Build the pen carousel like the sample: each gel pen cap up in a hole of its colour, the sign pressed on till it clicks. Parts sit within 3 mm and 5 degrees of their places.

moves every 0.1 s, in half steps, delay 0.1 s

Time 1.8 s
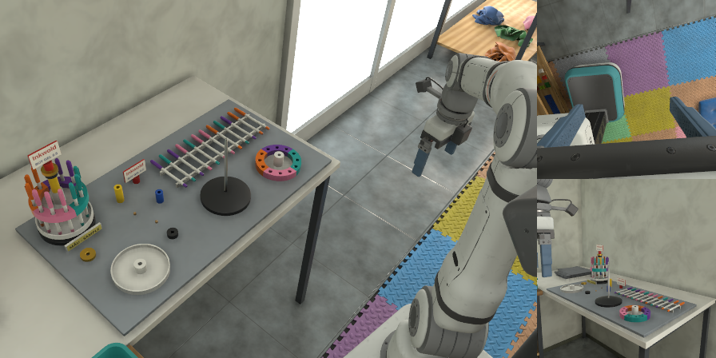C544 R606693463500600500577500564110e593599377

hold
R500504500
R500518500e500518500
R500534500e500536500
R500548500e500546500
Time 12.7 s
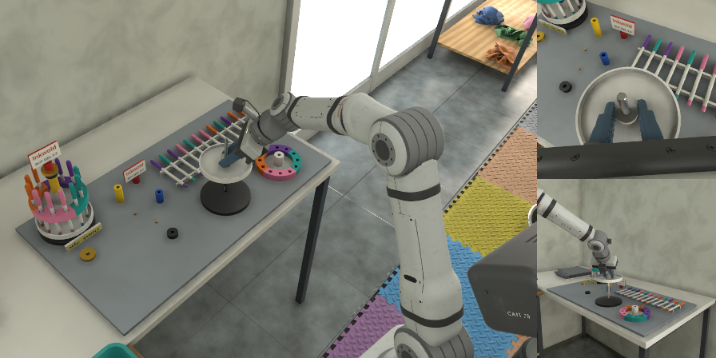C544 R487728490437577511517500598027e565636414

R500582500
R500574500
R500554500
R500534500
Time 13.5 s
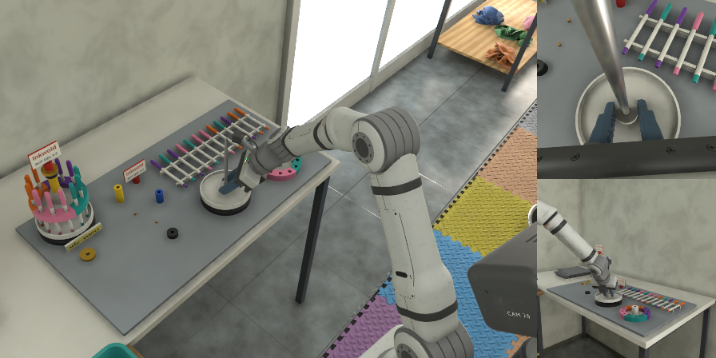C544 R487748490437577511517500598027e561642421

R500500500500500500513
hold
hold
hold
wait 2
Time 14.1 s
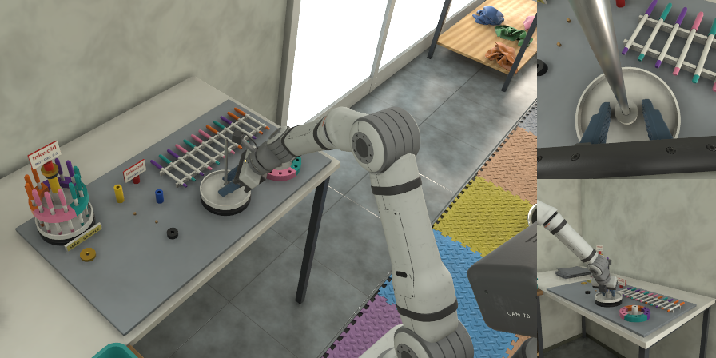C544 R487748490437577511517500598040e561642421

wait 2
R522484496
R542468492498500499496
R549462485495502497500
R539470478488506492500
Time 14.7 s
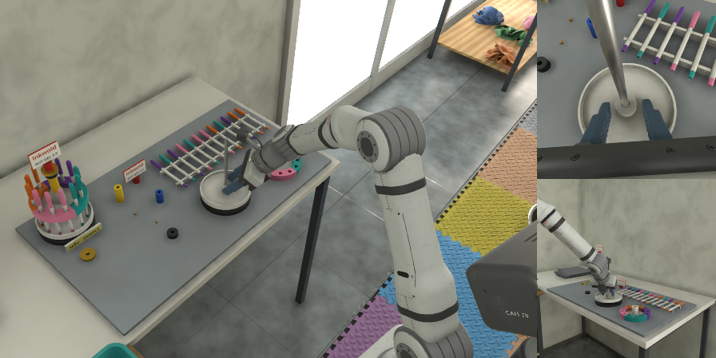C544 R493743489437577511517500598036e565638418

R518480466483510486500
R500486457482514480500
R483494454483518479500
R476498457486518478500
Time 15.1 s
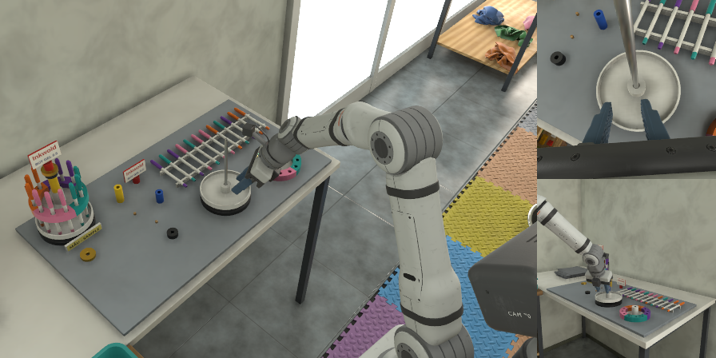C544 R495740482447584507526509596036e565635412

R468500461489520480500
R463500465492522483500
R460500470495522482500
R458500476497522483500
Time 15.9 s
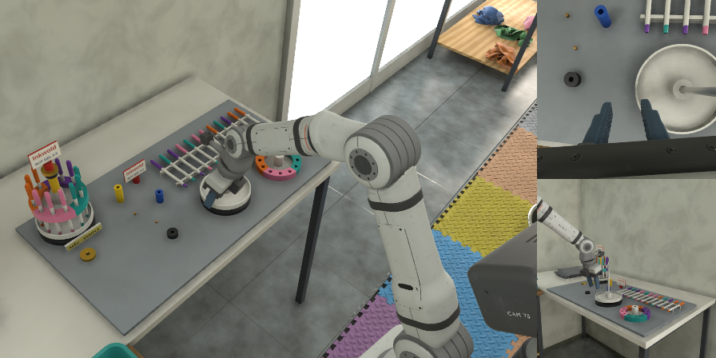C544 R480740471470595513555505583036e554636406

R443502505512530493500
R442502511513530495500
R441504516516532498500
R441504523518532502500
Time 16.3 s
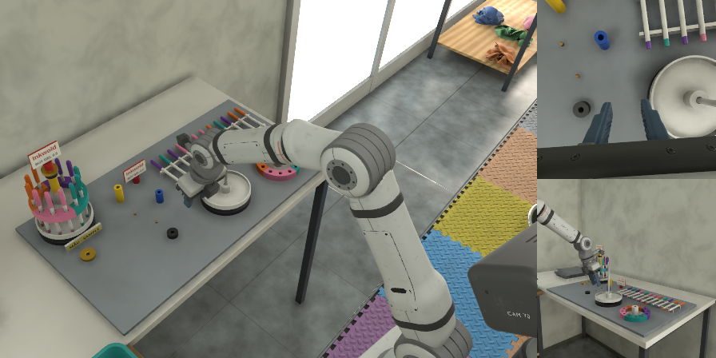C544 R467740472481594527573495568036e543642405

R441502530522532507500
R442502536524530511500
R445500538523528516500
R447500539523526520500
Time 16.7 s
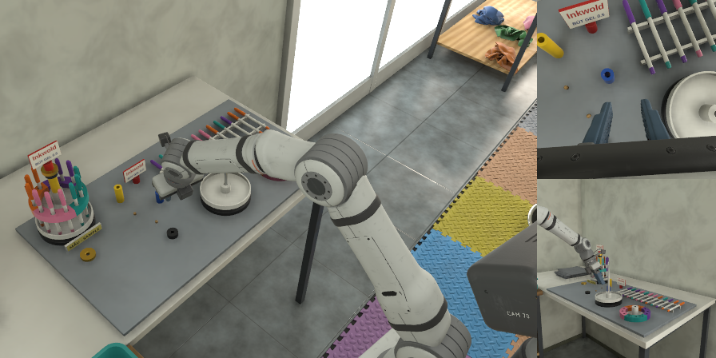C544 R455741478484588545586491550036e534649406

R455498537521522522500
R465498530517516521500
R480498518512510515500
R492498509507506507500
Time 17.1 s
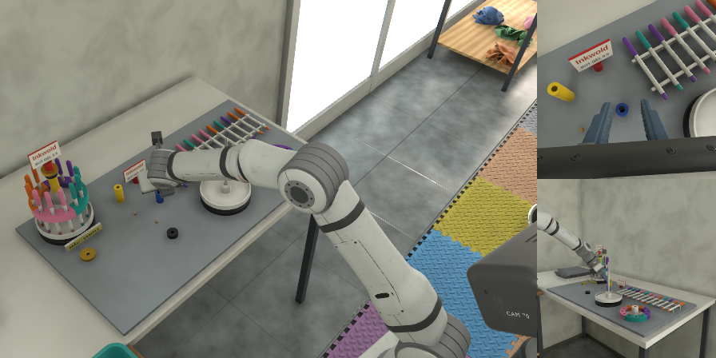C544 R447741484480579558593497537036e530652406

hold
hold
hold
hold
R498516499499500502500
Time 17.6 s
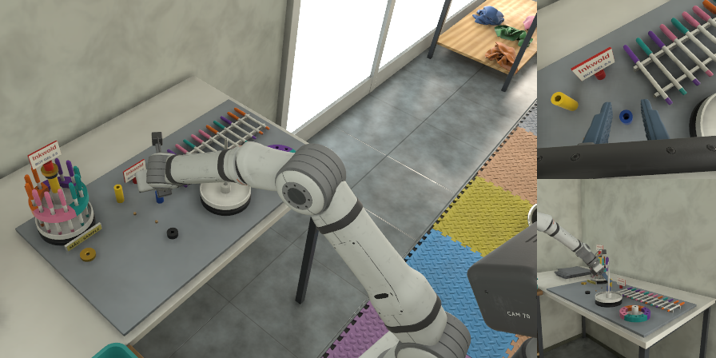C544 R445741485479577560594499534036e529653406

R497534498499498504500
R498542499
R500538500500500500500
R500532500
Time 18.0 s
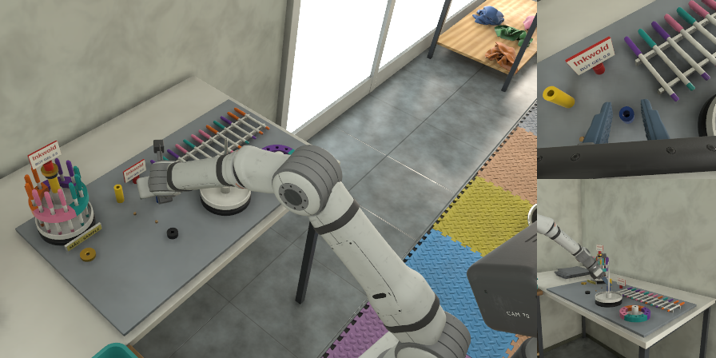C544 R445748485477577560594500535036e527655408

R498528499
R500516500
hold
hold
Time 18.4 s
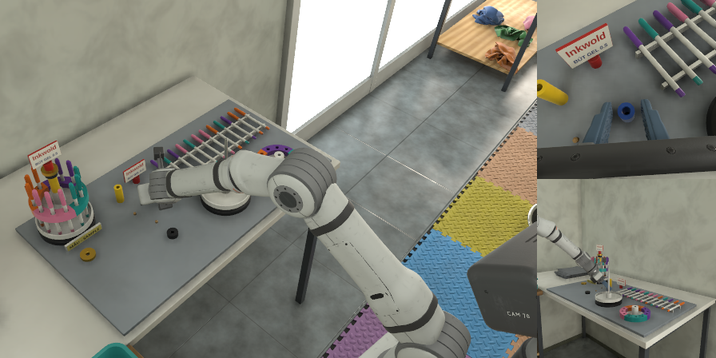C544 R445753485477577560594500535036e526657408

R501498498500500500479
hold
hold
R500500500
hold
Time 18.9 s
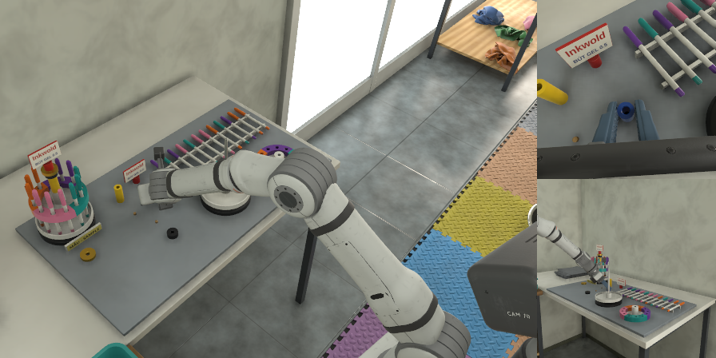C544 R445752485478577560594500535019e526657408

hold
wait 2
R503470502500502500500
R511438502500506500500
R528410505500510500500
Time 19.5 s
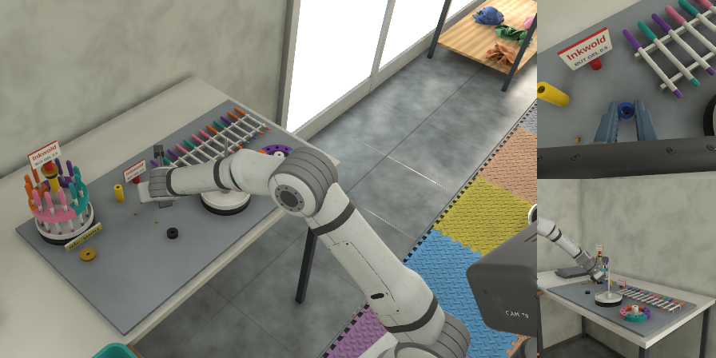C544 R445749485478577560594500534019e526656408

R545404504500514500500
R558400508500516500500
R563400507500516500500
R568404510500514500500
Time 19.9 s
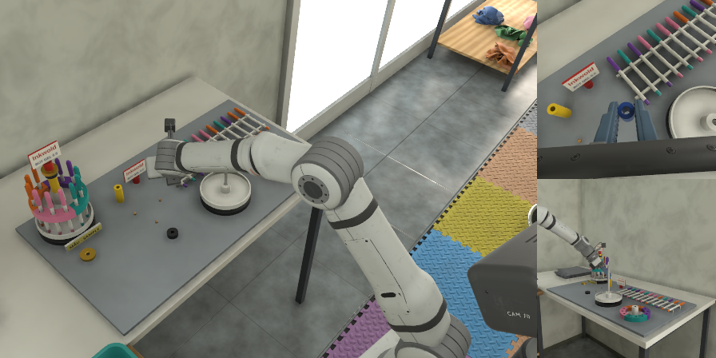C544 R457726487485577563597500523019e538644403

R571406509500514500500
R574406509500516500500
R576410508498516499500
R578414510498516499500
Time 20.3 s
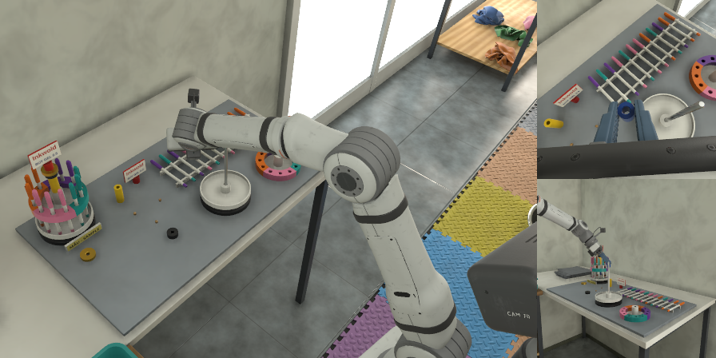C544 R472707489491577564599501513019e550635398

R580422511501516498500
R574452509501516498500
R560486507500514500500
R534510506
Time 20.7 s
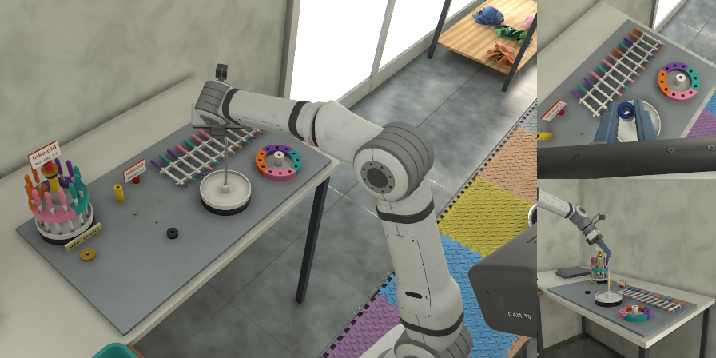C544 R487696491498577564600501502019e558630395

R512514503
hold
hold
hold
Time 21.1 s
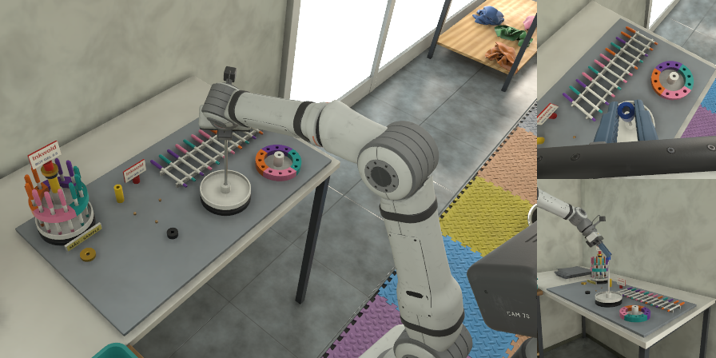C544 R488698491499577564600500501019e559630395

R498506499500502500500
R498514499
R500522500501500498500
R500526500
R500542500
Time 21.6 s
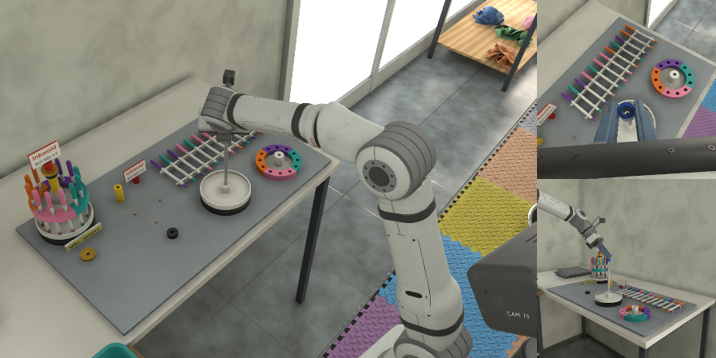C544 R488701491500576564600500501019e558631396

R501560498
R500576500
R500586500
R500590500
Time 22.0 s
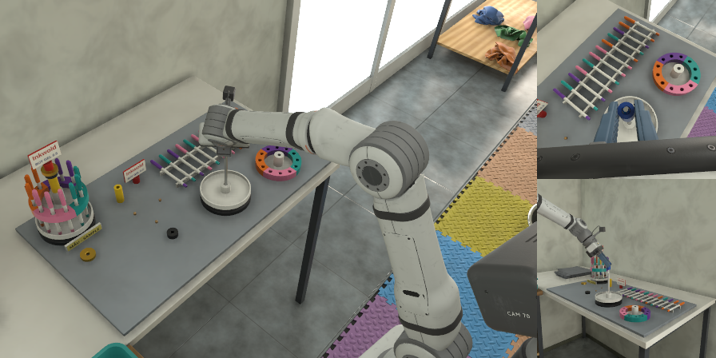C544 R488715491500576564600500501019e554633399

R501590498
R501586498
R500580500
R500560500
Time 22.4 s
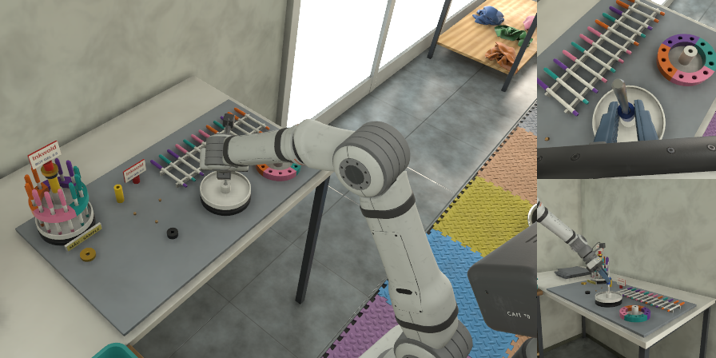C544 R488733491500577564600500501019e548638404

R500536500
R501516498
hold
hold
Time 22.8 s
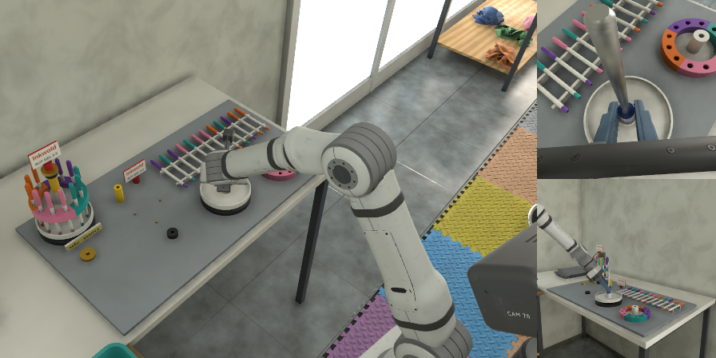C544 R488740491500577564600500501019e547640405

R500500500500500500513
hold
hold
hold
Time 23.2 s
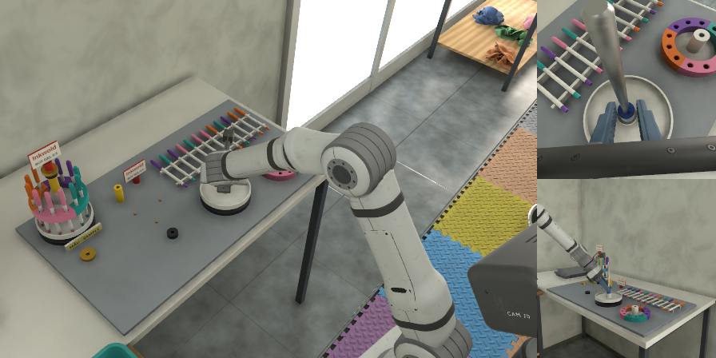C544 R488740491500577564600500501032e547640405

hold
hold
R500484478
R502470458500500500512
R513460446500504500500
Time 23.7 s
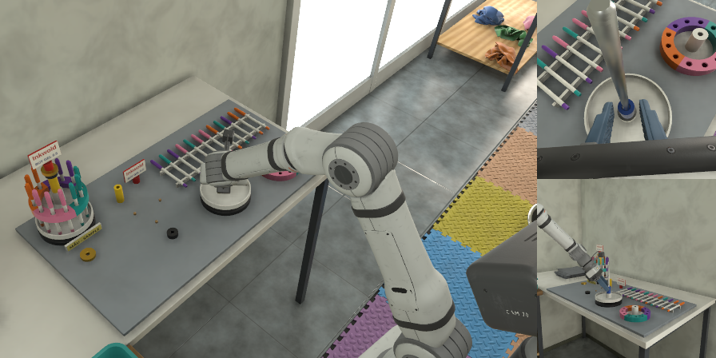C544 R488737487499577564600500501032e548637402

R529466450500508500500
R563478468500514500500
R592488490500518500500
R605500520500520500500
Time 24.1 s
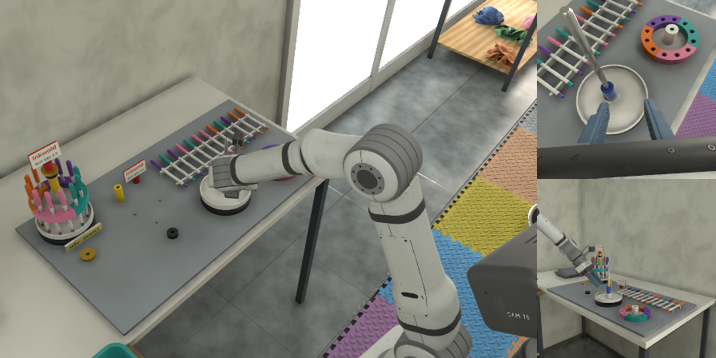C544 R500732480505576564600500492044e556631396

R600508541500518500500
R588512560498518499500
R575514575498518499500
R559516588500520500500
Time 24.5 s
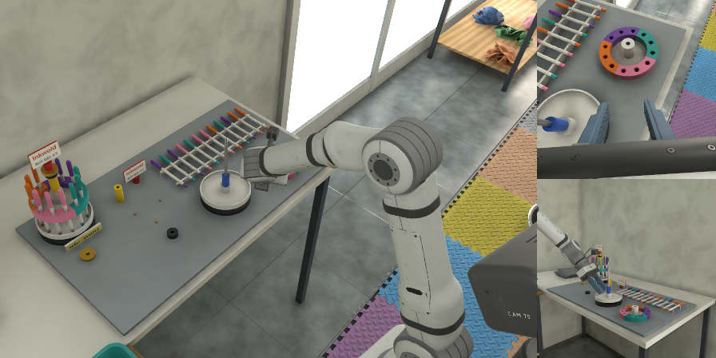C544 R519734492513577562598500479044e561631401

R546516596500518500500
R528514601500516500500
R515514602500514500500
R504514594
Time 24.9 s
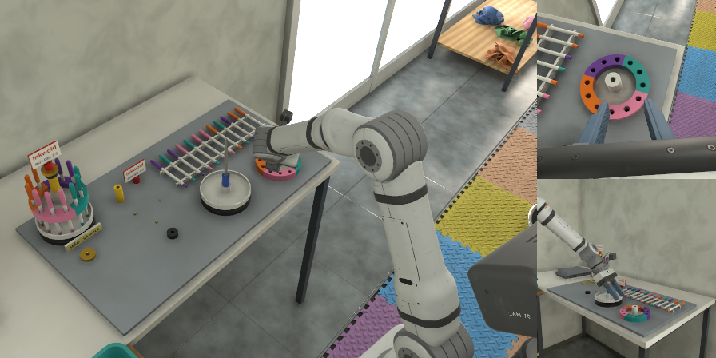C544 R525737510520577560595500468044e559636411

R497510580
R495504550
R496500524
hold
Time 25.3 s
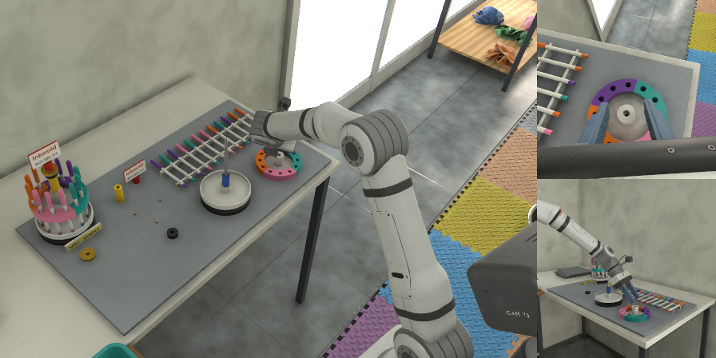C544 R525739524521577560594500466044e557644422

hold
R498500499
hold
hold
hold
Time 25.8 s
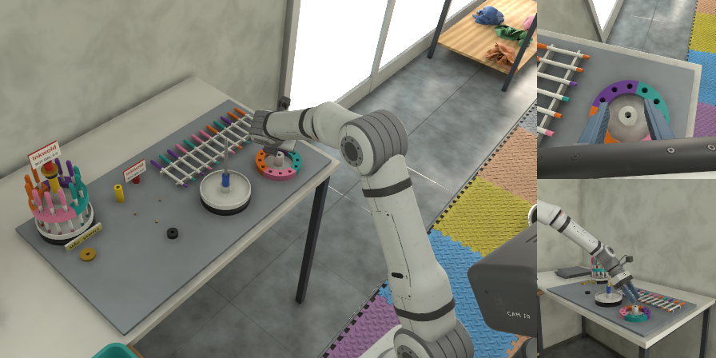C544 R525739524521577560594500467044e556645422

R500516500
R502534501
R502542501
R500538500
R500532500
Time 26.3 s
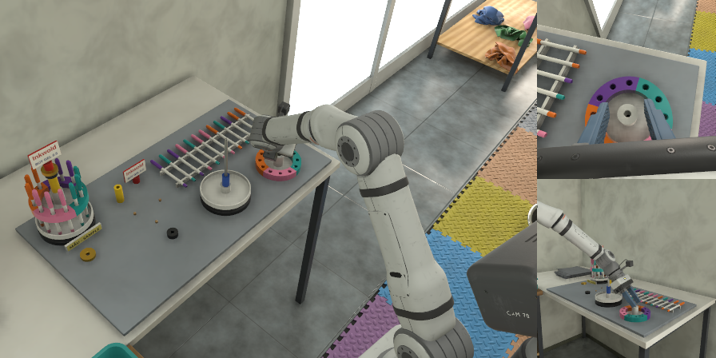C544 R525746525521577560594500467044e555648425

R500528500
R501516498
hold
R500498500
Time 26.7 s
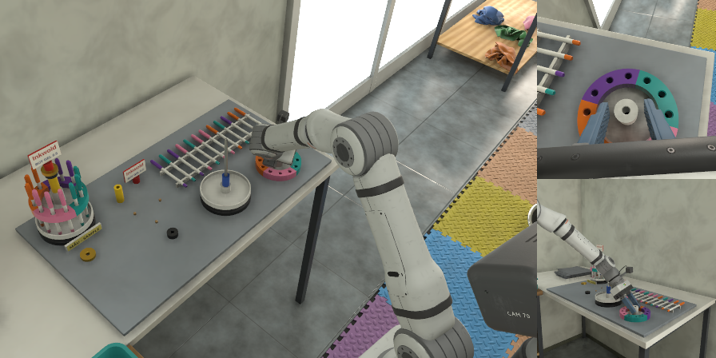C544 R525751524521577560594500467044e554649426

R500500500502500501479
hold
hold
R500498500
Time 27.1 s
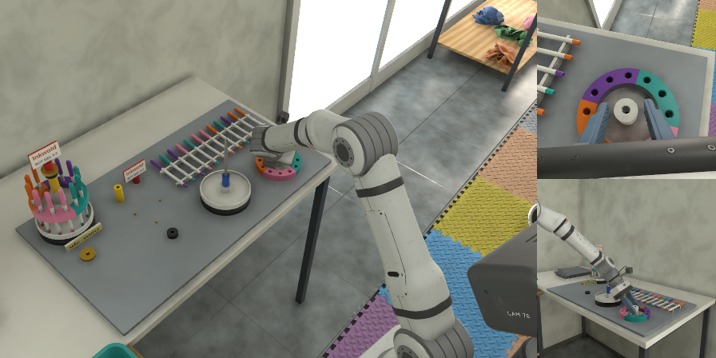C544 R525751524521577561594501467037e554649426

hold
hold
hold
hold
R500470500
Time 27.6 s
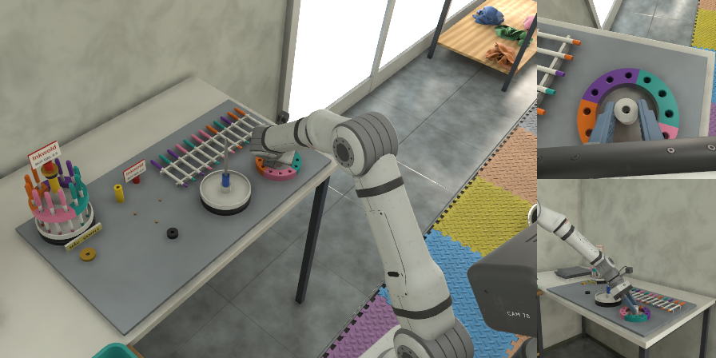C544 R525751524521577561594501467028e554649426

R498438499
R493406493
R486394485
R477390477
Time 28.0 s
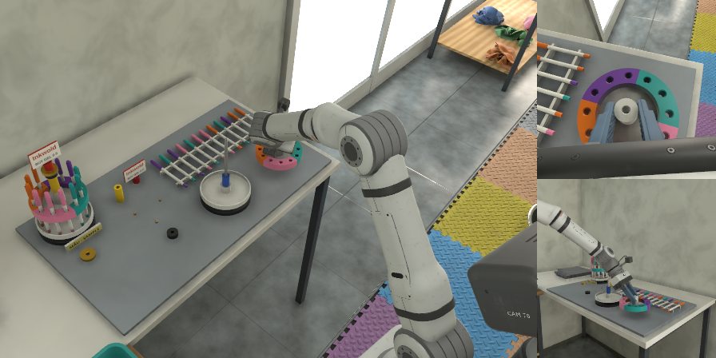C544 R523734523521577561594501467028e557643420

R469392471
R460400463
R454404457
R448410452
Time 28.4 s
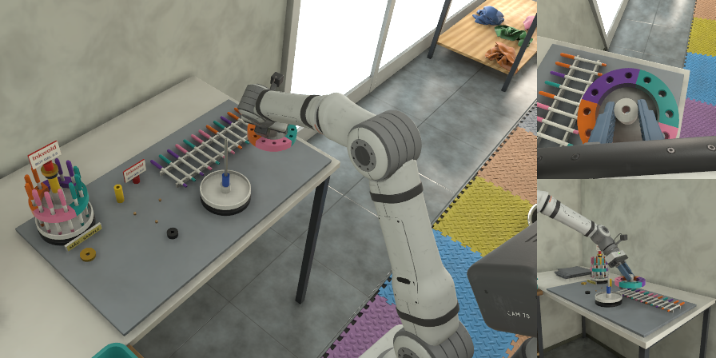C544 R517715517521577561594501467028e558638413

R444416447
R437424443
R433430438
R428442434
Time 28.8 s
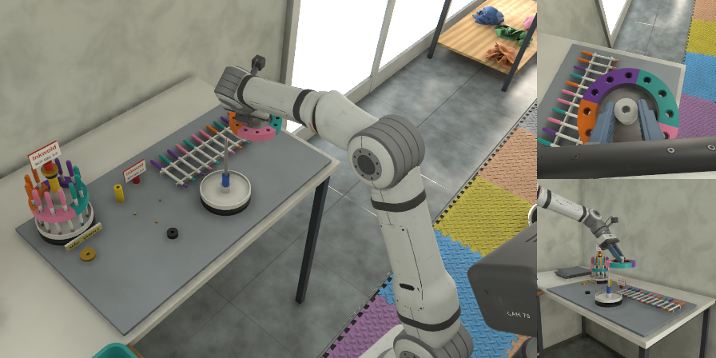C544 R504698506521577561594501467028e557635405

R427458433
R437492443
R453522459
R476530479
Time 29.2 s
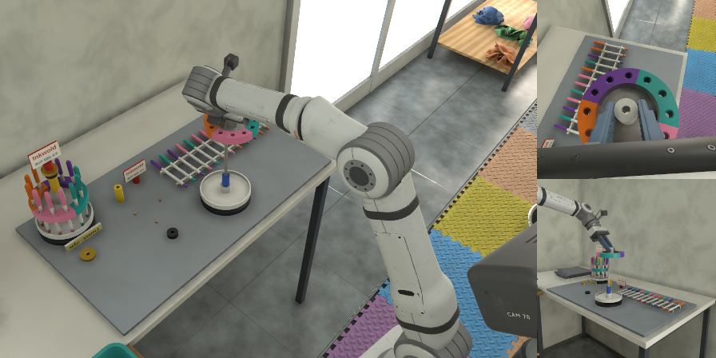C544 R490694492521576561594501466028e551635399

R493520493
R501508498
hold
R500500500
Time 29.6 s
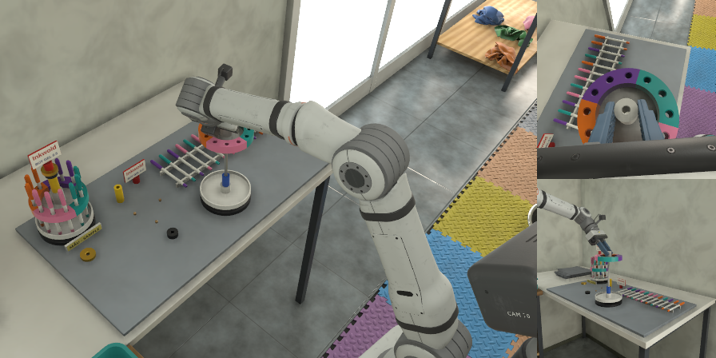C544 R489697491521577561594501467028e550635399

hold
R500500500
R500504500
R500512500
R501520498
R501526498
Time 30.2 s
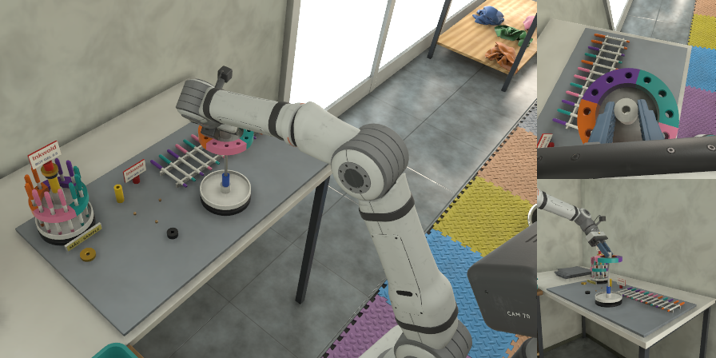C544 R489699491521577561594501467028e550636400

R500544500
R500562500
R500580500
R501586498
